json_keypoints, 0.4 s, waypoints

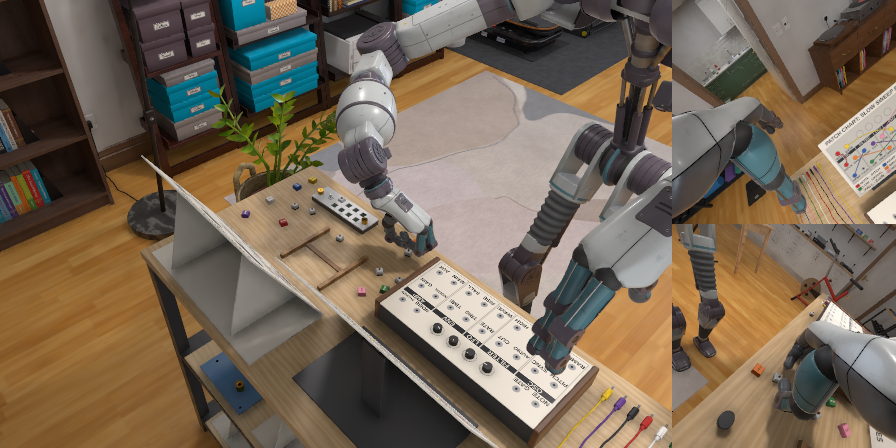R 562 -62 25, -1 0 -100, -41 91 0, 8, tips 24 38 134, 27 78 136, 9 54 93. L 771 488 483, 0 0 -100, -100 0 0, 119, tips 22 14 152, 30 -130 154, 6 -130 154. Base. Camera 1186 668 936, -38 -65 -66, -86 52 -1
{"right": {"points": [562.9, -61.2, 144.5, 567.7, -74.1, 24.5, 556.5, -49.0, 24.5], "thumb": [23.9, 38.0, 133.8], "index": [26.5, 77.7, 135.6], "middle": [8.8, 54.2, 92.8]}, "left": {"points": [771.0, 487.6, 602.7, 701.4, 487.6, 482.7, 840.4, 487.4, 482.6], "thumb": [21.5, 13.5, 151.9], "index": [29.9, -129.7, 153.6], "middle": [5.8, -130.2, 154.5]}, "base": [0.0, 0.0, 0.000]}

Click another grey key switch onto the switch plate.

{"right": {"points": [558.5, -61.6, 127.4, 563.2, -74.4, 7.4, 552.1, -49.3, 7.4], "thumb": [23.9, 37.8, 133.8], "middle": [8.8, 54.2, 92.9]}, "left": {"points": [770.7, 487.4, 602.9, 701.2, 487.4, 482.9, 840.2, 487.3, 482.9]}}
